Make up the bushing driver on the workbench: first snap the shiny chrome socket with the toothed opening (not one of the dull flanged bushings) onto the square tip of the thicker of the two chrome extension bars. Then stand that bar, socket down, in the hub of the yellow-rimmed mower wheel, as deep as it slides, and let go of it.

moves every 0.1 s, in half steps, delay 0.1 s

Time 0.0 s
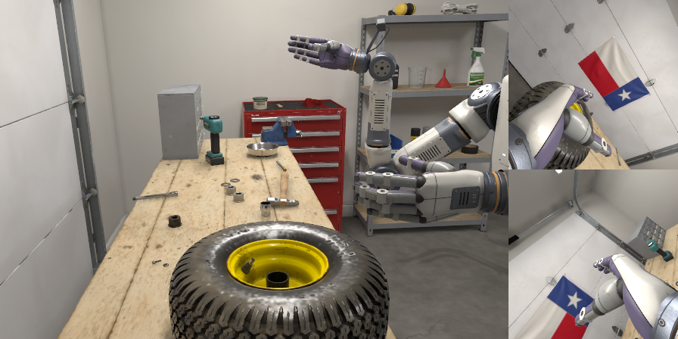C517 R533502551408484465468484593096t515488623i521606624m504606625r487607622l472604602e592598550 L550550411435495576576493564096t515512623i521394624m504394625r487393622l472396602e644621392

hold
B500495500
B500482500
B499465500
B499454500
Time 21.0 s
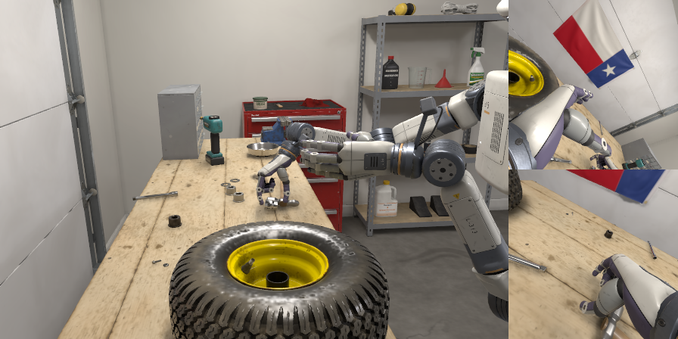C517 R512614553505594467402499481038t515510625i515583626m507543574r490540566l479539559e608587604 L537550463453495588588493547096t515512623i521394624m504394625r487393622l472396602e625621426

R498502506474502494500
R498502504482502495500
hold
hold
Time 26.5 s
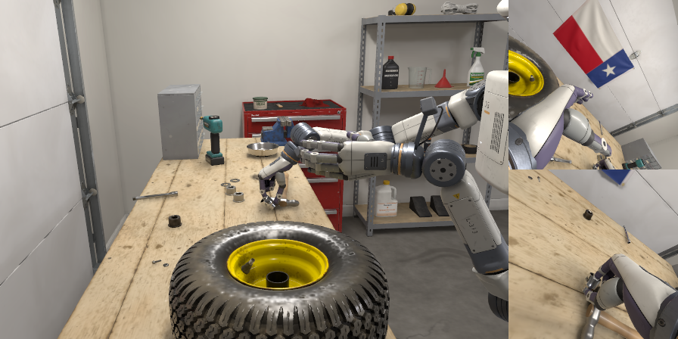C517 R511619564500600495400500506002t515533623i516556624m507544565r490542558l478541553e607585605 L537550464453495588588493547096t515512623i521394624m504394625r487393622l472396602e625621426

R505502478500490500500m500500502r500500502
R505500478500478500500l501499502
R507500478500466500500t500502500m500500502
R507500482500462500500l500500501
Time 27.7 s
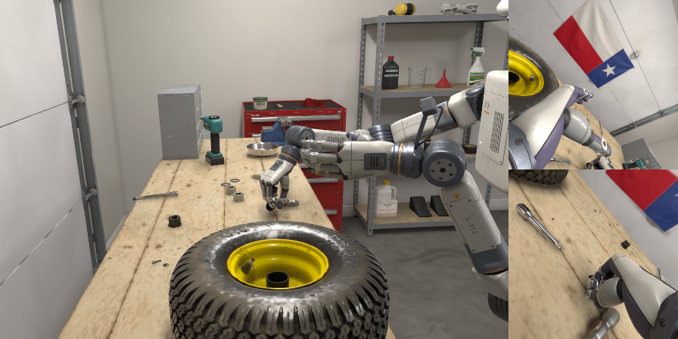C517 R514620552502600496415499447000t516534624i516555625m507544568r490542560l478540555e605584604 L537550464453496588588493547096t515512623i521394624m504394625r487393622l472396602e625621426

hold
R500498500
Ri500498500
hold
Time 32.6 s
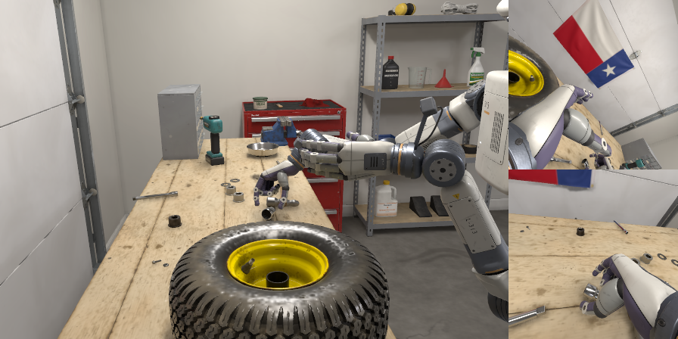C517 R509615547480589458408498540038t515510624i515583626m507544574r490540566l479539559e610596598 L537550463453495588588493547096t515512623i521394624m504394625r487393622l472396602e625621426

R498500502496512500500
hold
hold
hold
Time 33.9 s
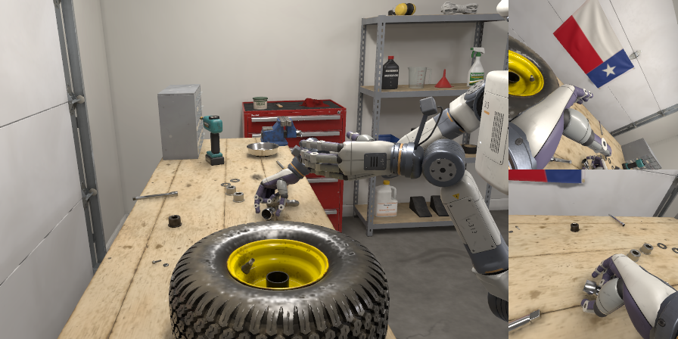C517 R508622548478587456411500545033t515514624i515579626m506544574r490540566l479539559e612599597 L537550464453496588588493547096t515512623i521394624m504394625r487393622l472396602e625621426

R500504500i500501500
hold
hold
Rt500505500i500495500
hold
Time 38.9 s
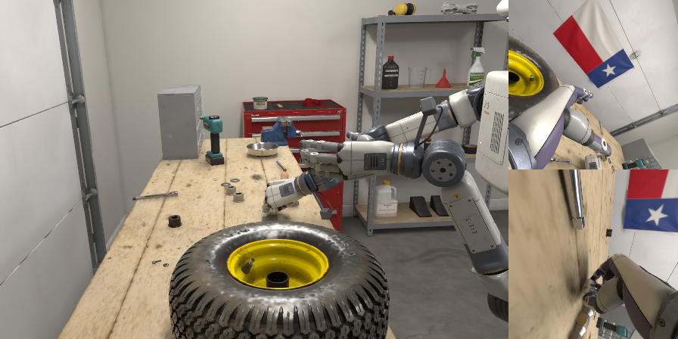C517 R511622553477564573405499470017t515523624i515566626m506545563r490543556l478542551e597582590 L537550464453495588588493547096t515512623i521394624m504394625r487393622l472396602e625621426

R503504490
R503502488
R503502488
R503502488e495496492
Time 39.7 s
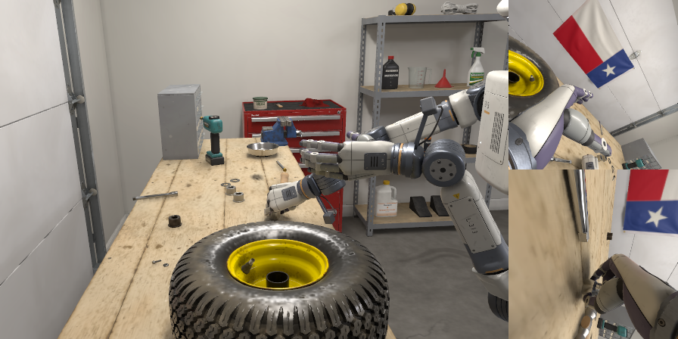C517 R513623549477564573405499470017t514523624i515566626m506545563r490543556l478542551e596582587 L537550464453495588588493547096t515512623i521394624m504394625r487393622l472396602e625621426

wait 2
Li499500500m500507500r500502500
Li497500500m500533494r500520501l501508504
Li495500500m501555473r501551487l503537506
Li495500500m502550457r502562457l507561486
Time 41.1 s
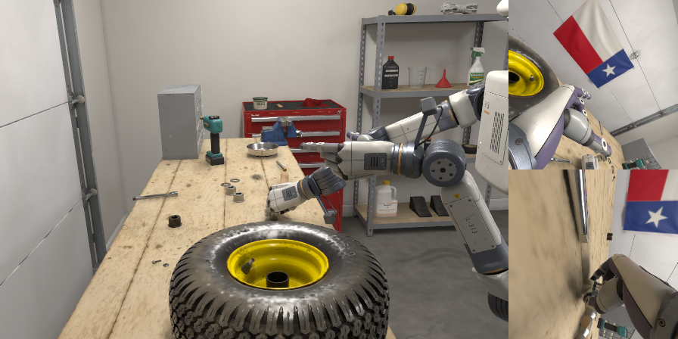C517 R513623549477564573405499470017t514523624i515566626m506545563r490543556l478542551e596582587 L537550464453495588588493547072t515512623i515395624m506456575r490460567l479462560e625621426

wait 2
Rt502508498i501492498 L497510508494502496500t500492502i500514502
Rt500502500i500498500 L491522521486504493500t500488502i500517502
Rt500498500i500501500 L484536535475506490500t500488501i500515501
R500498500t500496500i500504500 L481544543469508488500t500489500i500511500
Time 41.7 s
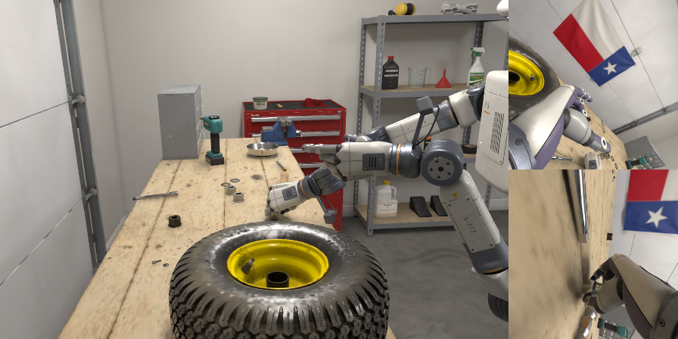C517 R513623549477564573405500470018t515523624i515567626m506545563r490543556l478542551e596582587 L536552465454501589589493546059t515505625i515407626m506456574r490460566l479461559e624621425

R500482496t500494500i500508500m500500501r500499501l500500501 L479548549465508486500t500491500i500511500
R503458490t500489500i500514500m500499505r500498503l501498503 L479550551465508486500t500490500i500511500
R509428485496498500500t500494500i500510500m500500506r500499503l500499503 L479550551465508486500t500490500i500510500
R513410487492496501500m500500506r500499506l501498505 L479550549465510486500t500491500i500505500
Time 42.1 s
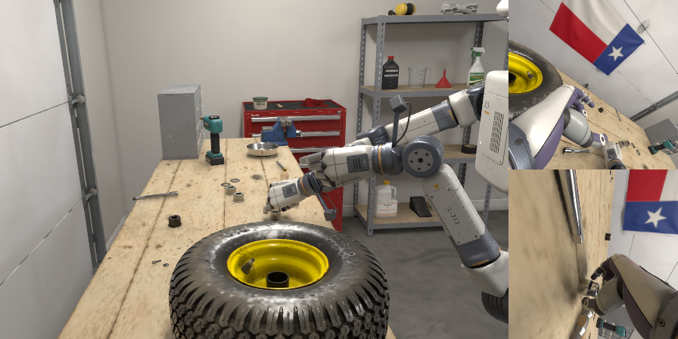C517 R513620548477564573405500470029t514516625i515575626m506545565r490542557l478541552e595581587 L532562475460525588590495542039t515492625i515421626m506456574r490460566l479461559e619617421

R520414503482492503500m500500506r500499505l500499503 L479550551463510488500t500491500i500503500
R527430518474486504500m500499505r500500504e521478571 L479552551463508488500t500497499i500507499
R532446532468484504500r500500502l500500502 L479552553463506488500t502479495i503525493m500500498r500499498l500500498
R530450534466484504500r500500502 L480550555463508488500t500493499i500506499m501500500r500499500l501500500
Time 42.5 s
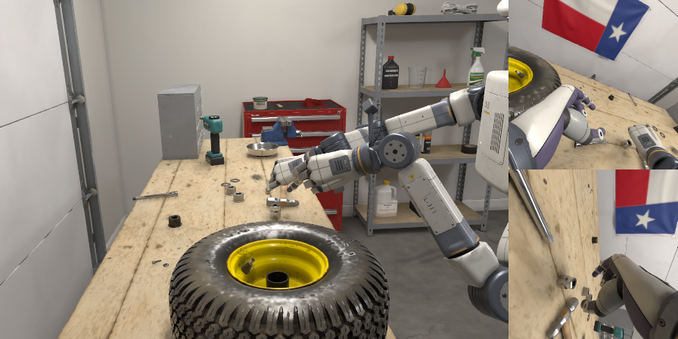C517 R517603547471572564407494464034t514513624i515581626m506544573r490541563l478539557e597576596 L528574485469550581593497537025t515482625i515428626m506456574r490460566l479461559e610612421

R530454532466482504500 L477550554463508488500t499501501i499491502m500500501r500500501l500500501
R530454532468482504500l501500501 L477552552463508488500i498485503l500500501
R530454532468482504500r500499501l501500501 L479554553463506490500i499492501
R528454532466484504500 L479558553463506490500t500502500
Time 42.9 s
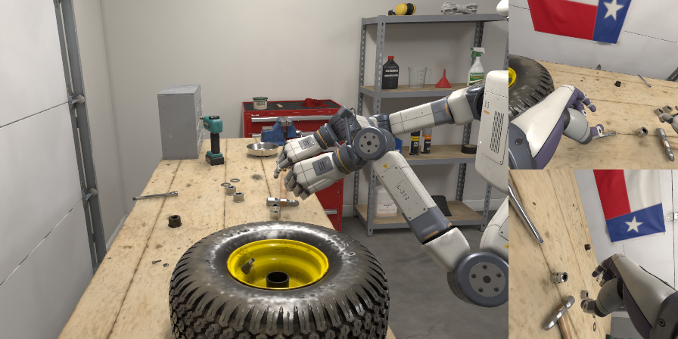C517 R523594553462583541412482456034t514513624i515581626m506544574r490541565l478539558e606575612 L524585496478571567594499533019t515477624i515429625m506456574r490460566l479461560e601608427

R528456532466484504500 L485572543469506492500
R528456532468482504500 L488588529476506494500
R530456532468482504500 L497592510
R530454530468482504500 L500578496496500498500e527520486
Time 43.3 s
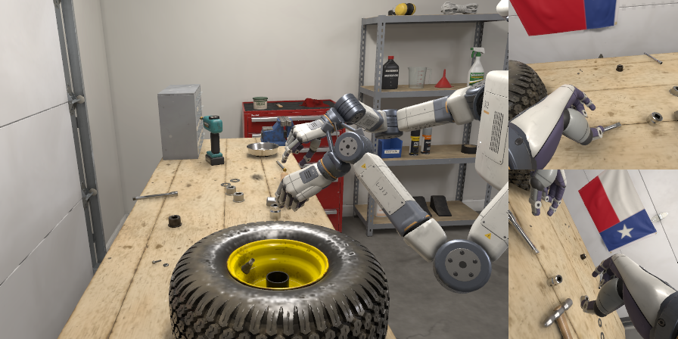C517 R529585559456588516419468451034t514513624i515581626m506544574r490540566l479539559e619573626 L521601504485586550596500529022t515479624i515427625m506456574r490460566l479461560e597606433

R530456532466482504500 L503562490
R528456532466482504500 L502546494
R528458534466484502500 L502534496
R526460532468484504500 L500520498
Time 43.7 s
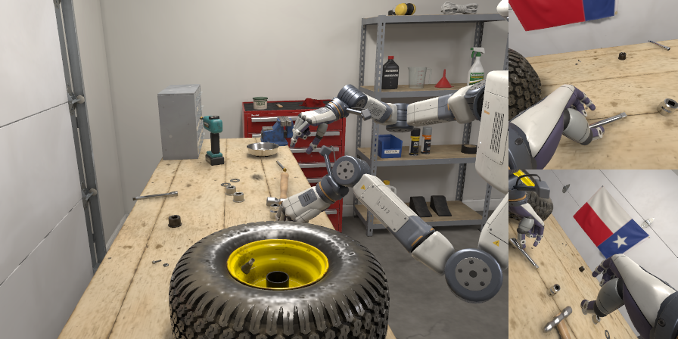C517 R535576564452587490426454450034t514513624i515581626m506544574r490540566l479539559e632569636 L521614503486587548596500529022t515479624i515427625m506456574r490460566l479461560e602610430

R522466525474486504500 L500510498
R515474517480490503500
R509486509488494501500e519488509
Re506490504
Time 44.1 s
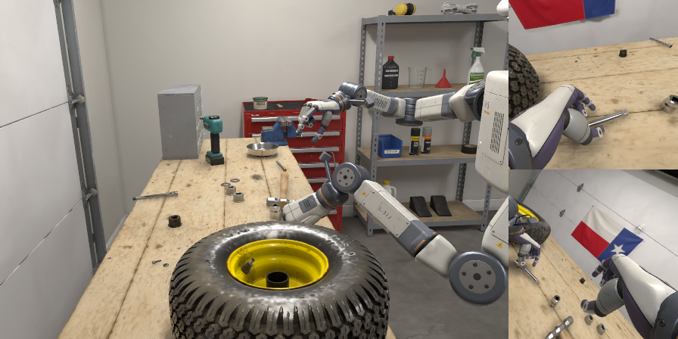C517 R540568568452582470432443453034t514513624i515581626m506544574r490540566l479539559e642566641 L521617503486587548596500529022t515479624i515427625m506456574r490460566l479461560e603611430

hold
hold
hold
L500502500t500495499i500505499
L500506502t501483496i502516496m500500497r500499498l500500498
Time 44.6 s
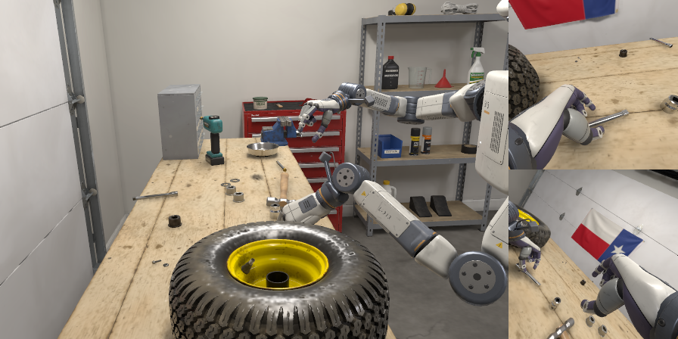C517 R540568569453582467433442454034t514513624i515581626m506544574r490540566l479539559e644564642 L521617503486587548596500529022t515479624i515427625m506456574r490460566l479461560e603611430

L498512502500498500500t501492499i501508499m500500499r500500499l500500499
L498512504t501482495i502516495m500500497r500500497l500500498
L498512502500498500500t499509502i498492502m500500502r500500501l500500501
L498512502500498500500
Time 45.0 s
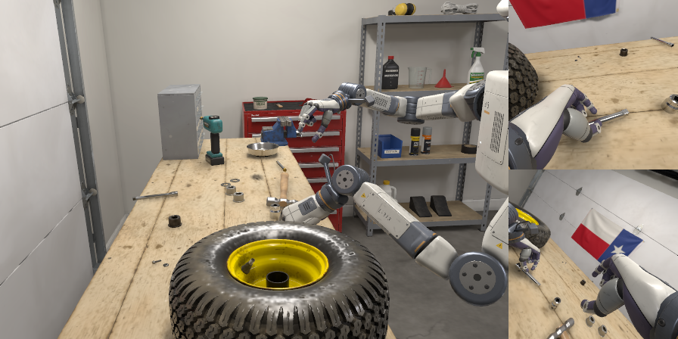C517 R540568569453582467433442454034t514513624i515581626m506544574r490540566l479539559e644564642 L521619503485586548596500530002t516466622i517440623m506457572r490460565l478461558e604611430

L500514502
L500514500t500505501i500496501
L500512500
L500510500i500499500
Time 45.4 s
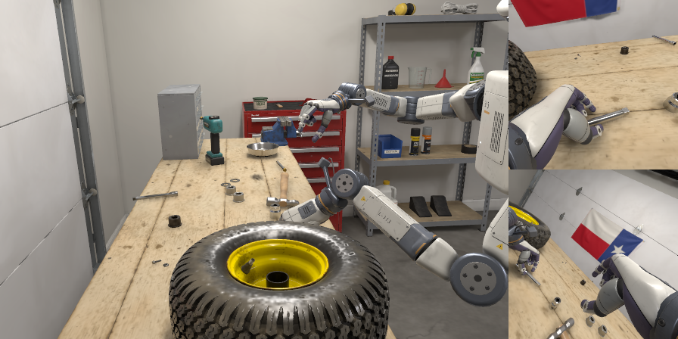C517 R540568569453582467433442454034t514513624i515581626m506544574r490540566l479539559e644564642 L521622503485586548595500530017t515476624i515431625m506457574r490460566l478461559e605612431

L500508500
L500506500
L500504500
hold
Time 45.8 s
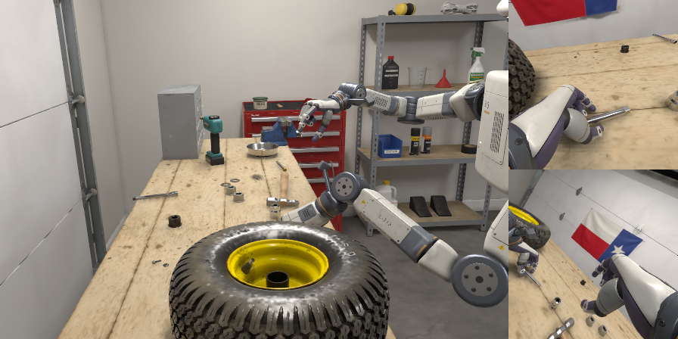C517 R540568569453582467433442454034t514513624i515581626m506544574r490540566l479539559e644564642 L521623503485586548595500530018t515477624i515430625m506457574r490460566l478461559e605613431

L500502500
hold
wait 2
Lt500495500i500504500
hold
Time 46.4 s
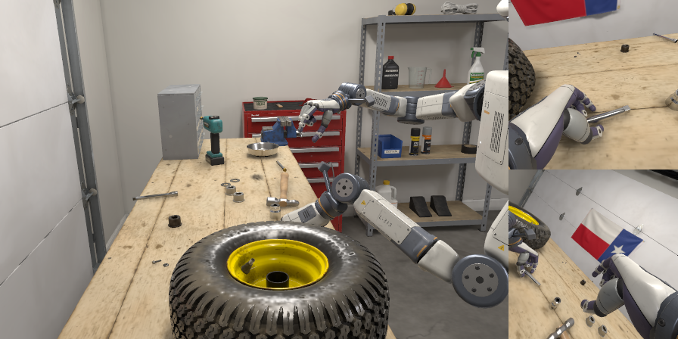C517 R540568569453582467433442454034t514513624i515581626m506544574r490540566l479539559e644564642 L521624503485586548595500530018t515476624i515430625m506457574r490460566l478461559e606613431

Lt500495500i500504500
Lt500496500i500504500
Lt500496500i500504500
Lt500496500i500505500
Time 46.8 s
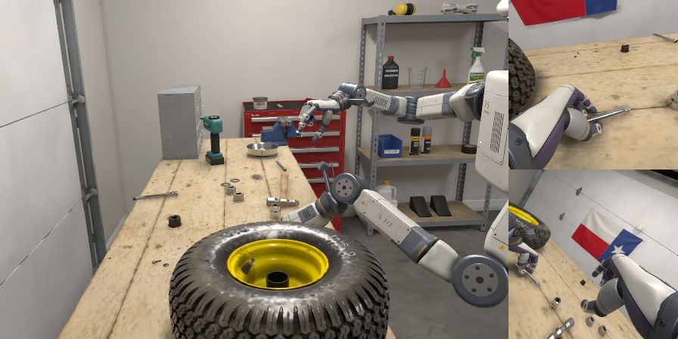C517 R540568569453582467433442454034t514513624i515581626m506544574r490540566l479539559e644564642 L521624503485586548595500530009t515470624i515435625m506457574r490460566l478461559e606613431

Lt500498500i500505500
Lt500501500i500505500
Li501505500
Lt501489497i502509497m500500499r500500499
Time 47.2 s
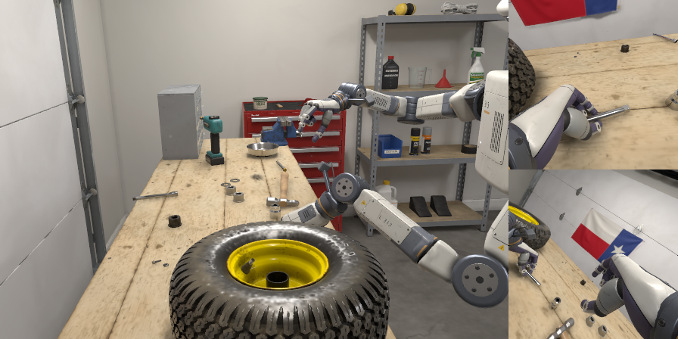C517 R540568569453582467433442454034t514513624i515581626m506544574r490540566l479539559e644564642 L521624503485586548595500530006t515469625i516440626m506457574r490460566l478461559e606613431

Lt502477493i503517493m500500497r500500497l501500497
Lt503469488i504524488
Lt503472488m500500497r500500497
Lt504472488i505526487m500500497r500500497l501499498
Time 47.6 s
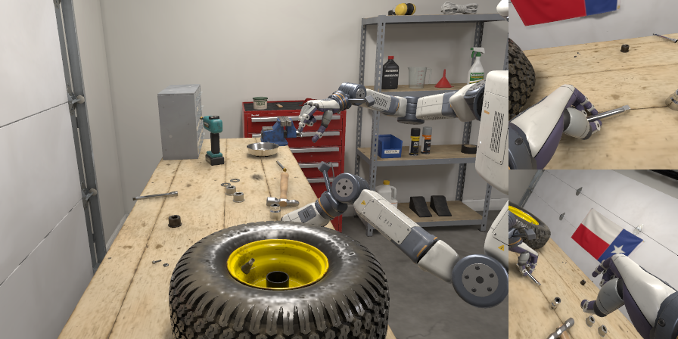C517 R540568569453582467433442454034t514513624i515581626m506544574r490540566l479539559e644564642 L521624503485587548595500530002t515466624i517442625m506456572r490460563l479461557e606613431

Lm500500497l501499498
Lm500500497r500500497l500500498
Lm500500497l500500498
Rt501501500 Lm500500497r500500497l500500498
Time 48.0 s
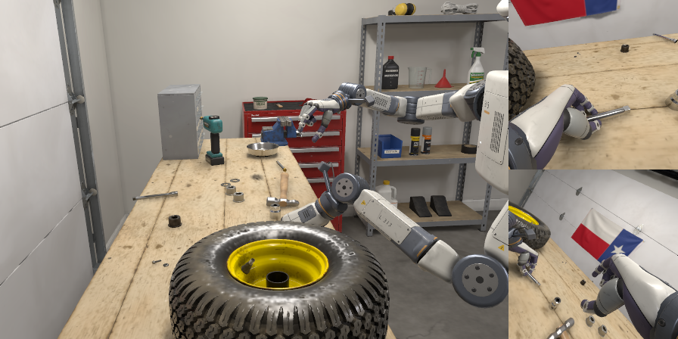C517 R540568569453582467433442454034t514513624i515581626m506544574r490540566l479539559e644564642 L521624503485586548595500530002t515466624i516442625m506456568r491460560l479460554e606613431

Rt516506501i501509499m499500506r500500501
Rt542529493i503533493m498510532r500501517l500498505 Lm500500497r499499498l500499498
Rt553551477i506549482m497553551r496527548l497506529
Rt536567461i508545478m498597528r493579546l487541544
Rt504564455i508525484m500596493r493597514l479578523 Lm500499498r500499499l500499499
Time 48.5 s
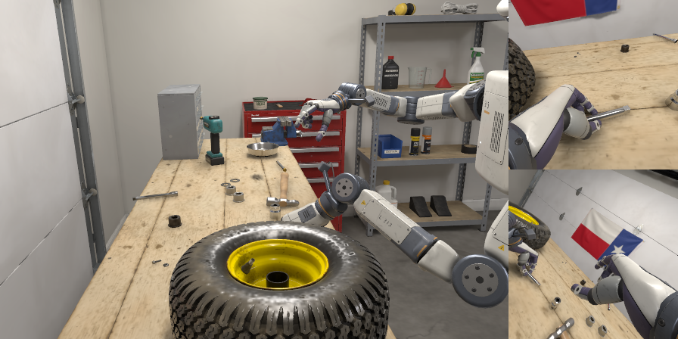C517 R540568569453582467433442454031t557538618i518613619m504556610r490542589l481538569e644564642 L521624503485586548595500530002t515466624i516442625m507456564r490459557l479459552e606613431

Rt485542471i506511491r497575483l482572498
Rt485518489i503506493m501512491r500524488l496542482
Rt493502501i498494506m500492506r500503497l501510492 Lr500498499
Rt496487509i491464523m499455520r501474514l502497503
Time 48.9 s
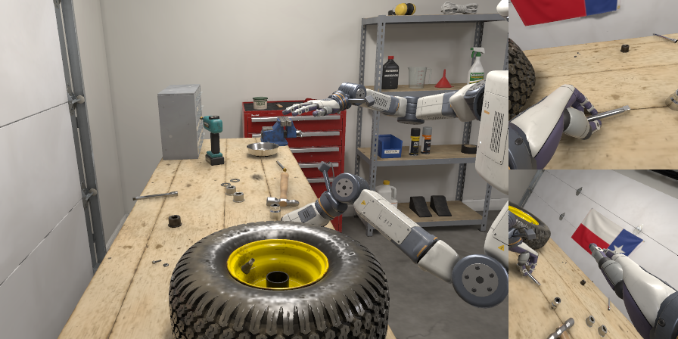C517 R540568569453582467433442454028t561601575i526640601m504649606r483639603l458617591e644564642 L521624503485586548595500530002t515466624i516442625m507455562r490458556l478458551e606613431

Rt489473512i490430527m500413501r504432510l506464515
Rt479461508i495422514m502411464r506410476l514429498
Rt468456496i500447501m503447453r506433452l516430467
Rt476468495m502484466r503473454l506459460
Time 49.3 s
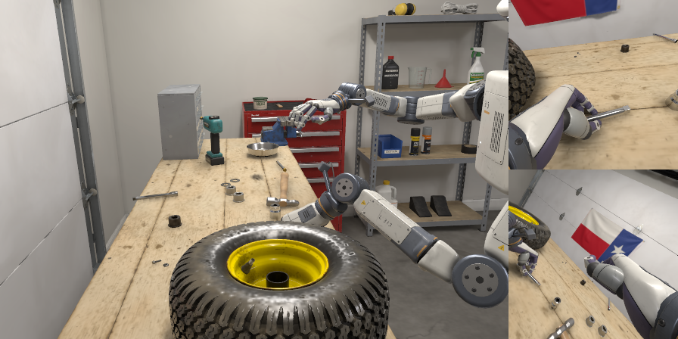C517 R540568569453582467433442454000t547577588i516575629m504560609r487567613l472579603e644564642 L521624503485586548595500530002t515466624i516442625m507455562r490457555l478458551e606613431

Ri500495499l505491474
Rt495496497i500497499m500498495r500500493l503500493
Rt497498497i500496499r500500498l501500495 L500496500498500500500
Rl501500496 L498476504496504500500
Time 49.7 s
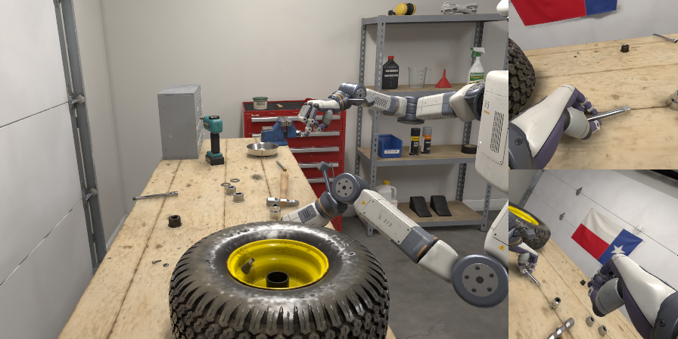C517 R540568569453582467433442454000t523546582i517552626m506544575r490540567l477538563e644564642 L521624503485586548595500530002t515466624i516442625m507455562r490457555l478458551e606613431

L497450508492510499500
Rt500499500 L495418514486518495500
L493400518480524493500e425440515
L492410527476528496500e425434521
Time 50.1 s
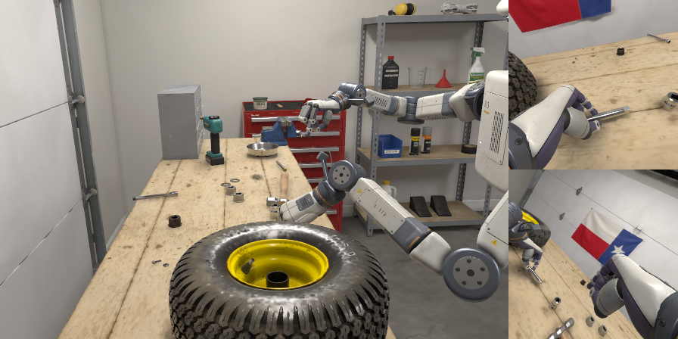C517 R540568569453582467433442454000t521545580i517548625m506543574r490540567l478538559e644565642 L521615505489589543597500524002t515466624i516442625m507455562r490457555l478458551e599609432

L490436531474530498500
L490456535474530500500
L488462535476530502500
L490464539476530502500
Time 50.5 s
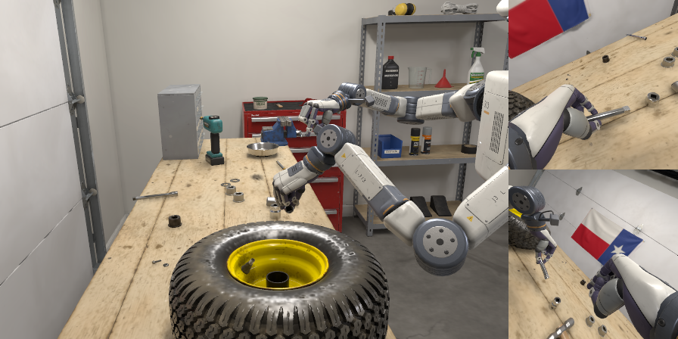C517 R540568569453582467433442454000t521544580i517548625m506543574r490540567l478538559e644565642 L519601510498596528600500504002t515466624i516442625m507455562r490457555l478458551e586596438

L490464539474530502500
L490464539474530502500
L490466537474530500500
L490466537474530500500
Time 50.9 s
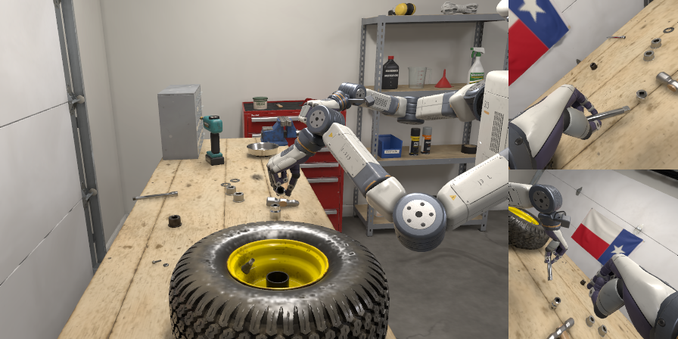C517 R540568569453582467433442454000t521544580i517548625m506543574r490540567l478538559e643565642 L517594517502599510598500482002t515466624i516442625m507455562r490457555l478458551e578586445

L492466539474530502500
L493474541474530506500t505473488
L493484541477530510500
L493492541479530511500
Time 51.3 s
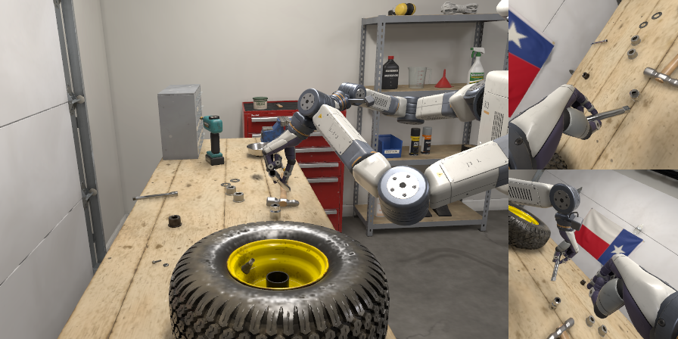C517 R540568569453582467433442454000t521544580i517548625m506543574r490540567l478538559e643565642 L515588524501600491592496462002t515466624i516442625m507455562r490457555l478458551e573575454

L493496541479530513500
L493498541479530515500
L493498543479530515500
L493500543479530513500
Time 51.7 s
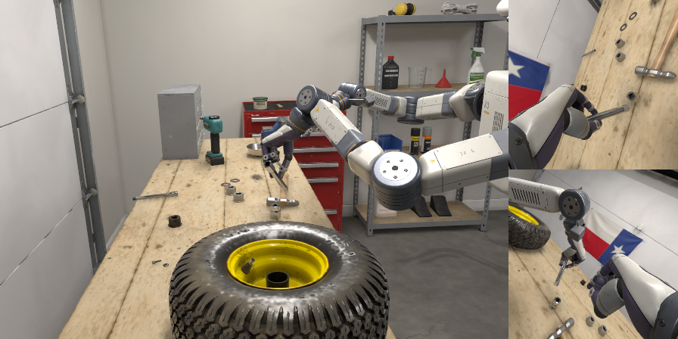C517 R540568569453582467433442454000t521544580i517548625m506543574r490540567l478538559e644565642 L513587532488596476583496444002t516466624i516442625m507455562r490457555l478458551e572570461

L493500543479530513500
L493500541479530515500
L494502538481530515500
L496510536481532515500
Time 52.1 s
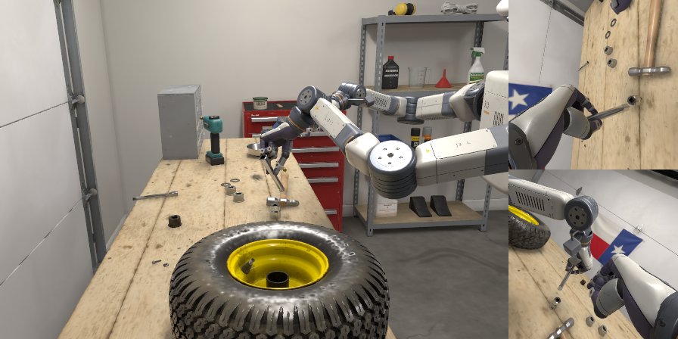C517 R540568569453582467433442454000t521544580i517548625m506543574r490540567l478538559e644565642 L511587540472590466569494428002t516466624i516442625m507455562r490457555l478458551e572566467

L496518534483530517500e499488508
L496528528485528517500e496486498
L497530522487526515500e498494494
L499526514491520511500
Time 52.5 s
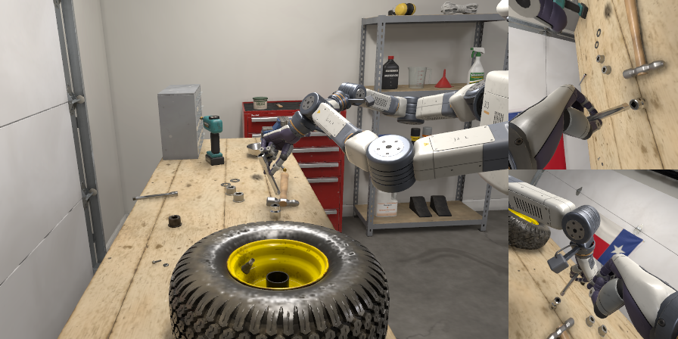C517 R540568569453582467433442454000t521544580i517548625m506543574r490540567l478538559e644565642 L509590547455581462553491416002t517466624i516442625m507455562r490457555l478458551e572564470

L501516510497512508500
L500506504498506504500
Lt502474489
L500498500500500500500
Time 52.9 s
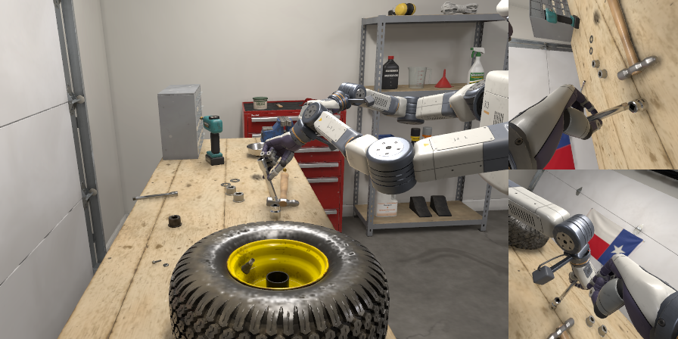C517 R540568569453582467433442454000t521544580i517548625m506543574r490540567l478538559e644565642 L508595550446576464545490411002t517466624i516442625m507455562r490457555l478458551e572565469

hold
hold
L500500500498498498500
L500502500494496494500e497478516
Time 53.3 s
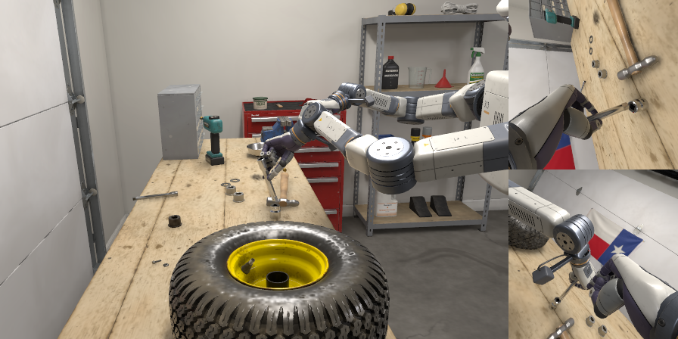C517 R540568569453582467433442454000t521544580i517548625m506543574r490540567l478538559e644565642 L508595550446576464545490411002t517466624i516442625m507455562r490457555l478458551e572565469

L498502502489492491500e498462526
L498502504487490491500e500456534
R500498500 L498502504489492491500
L498502504491494493500e506476526
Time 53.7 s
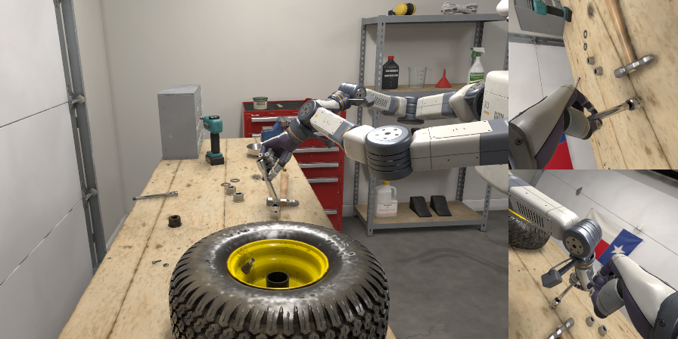C517 R540568569453582467433442454000t521544580i517548625m506543574r490540567l478538559e644565642 L508595550453576455549481415002t517466624i516442625m507455562r490457555l478458551e572559474

Lt501474489
L500498500
hold
hold
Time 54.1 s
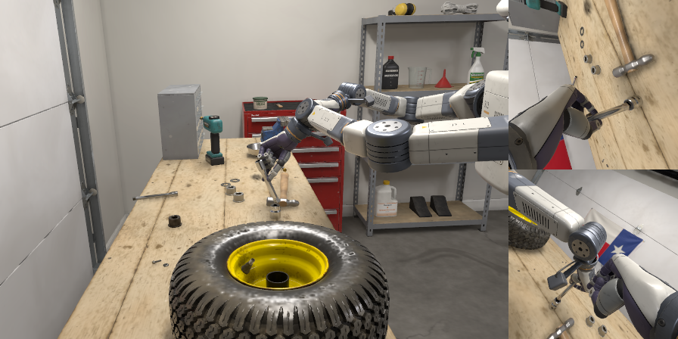C517 R540568569453582467433442454000t521544580i517548625m506543574r490540567l478538559e643565642 L508596550456576452550477417002t516466624i516442625m507455562r490457555l478458551e572556477

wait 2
L500502500500500502500
L500504498e498492494
L500506498500500502500e496486496
L500504498e498488494
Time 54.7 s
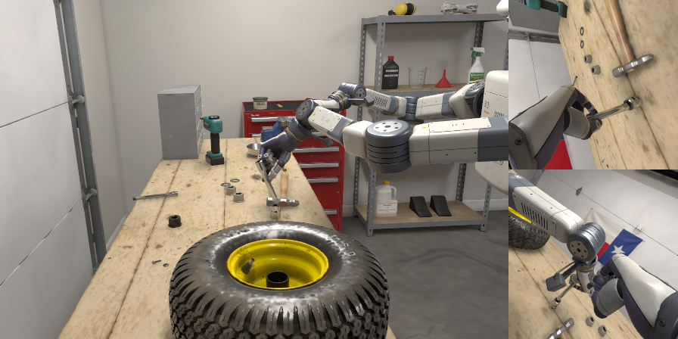C517 R540568569453582467433442454000t521544580i517548625m506543574r490540567l478538559e643565642 L508597550455576452550477416002t516466624i516442625m507455562r490457555l478458551e572556477

L500504500e500498498
L500504502
L500504502t500474489i505528486
L502502500
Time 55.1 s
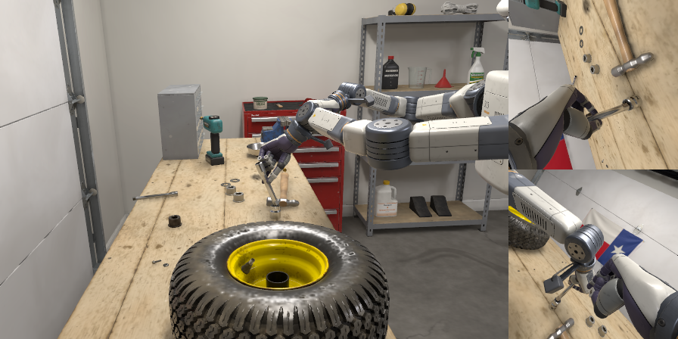C517 R540567569453582467433442454000t521544580i517548625m506543574r490540567l478538559e643565642 L508598550455575453550478417002t516466624i516442625m507455562r490457555l478458551e572555476

L502502500
hold
L500498500
hold
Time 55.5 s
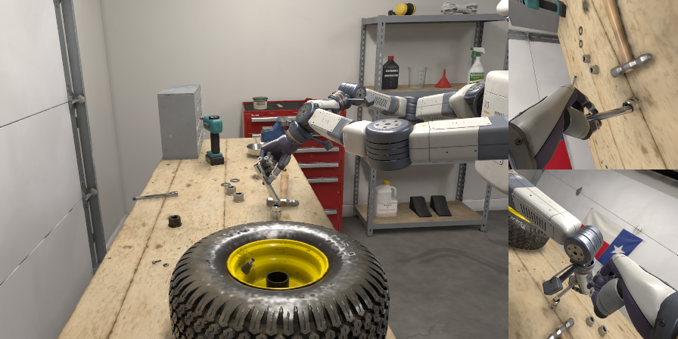C517 R540567569453582467433442454000t521544580i517548625m506543574r490540567l478538559e643565642 L508598550455575453550478417002t514465624i517442625m507455562r490457555l478458551e572555476

hold
Lt505474489i504528486
hold
hold
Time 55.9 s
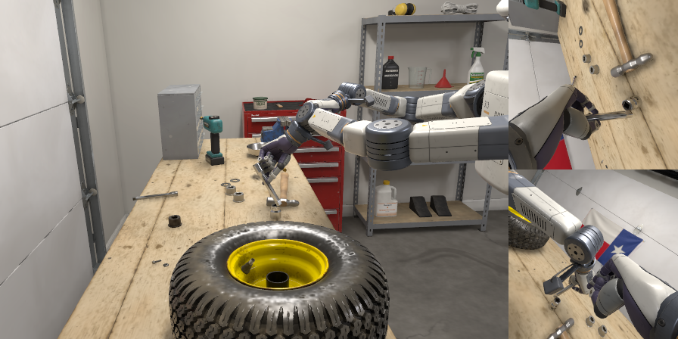C517 R540568569453582467433442454000t521544580i517548625m506543574r490540567l478538559e643565642 L508598550455575453550478417002t513465624i517442625m507455562r490457556l478458551e572555476

L498498500
L494498500e500490502
L492498501e500486502
L492498499500498500500e500482502
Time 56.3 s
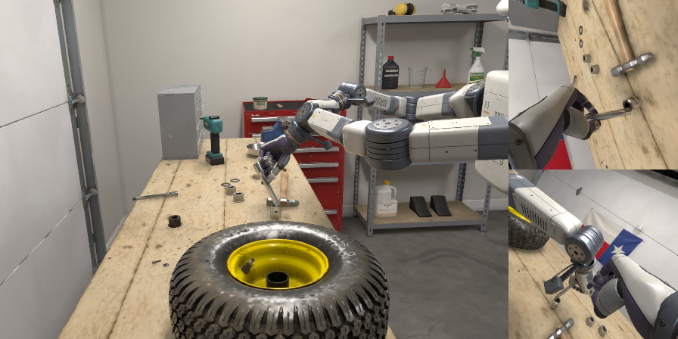C517 R540567569453582467433442454000t521544580i517548625m506543574r490540567l478538559e643564642 L507598550455576453550478417002t514465624i516442625m507455562r490457556l478458551e572555477

L494500498500488500500
L496500498500482500500
L502502502500496500500
L502502502500516500500t506474490i505527487
